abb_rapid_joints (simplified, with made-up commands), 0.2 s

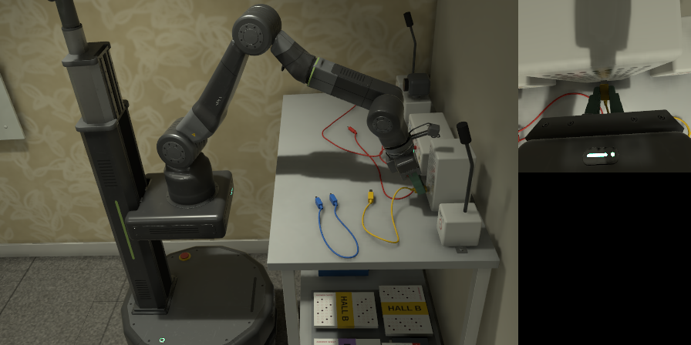R joints 14 44 66 7 46 -17, 704 -204 48, 41 -1 -91, -2 -100 0, 15. Torso joints 309. Base. Camera 451 -1299 843, -11 83 -55, 99 7 -9
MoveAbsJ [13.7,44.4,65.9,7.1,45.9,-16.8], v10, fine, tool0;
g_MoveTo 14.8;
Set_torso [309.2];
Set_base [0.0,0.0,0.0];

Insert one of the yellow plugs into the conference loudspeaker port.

MoveAbsJ [13.7,44.8,65.2,7.2,46.0,-16.8], v20, fine, tool0;
g_MoveTo 5.8;
Set_base [0.1,0.0,0.0];
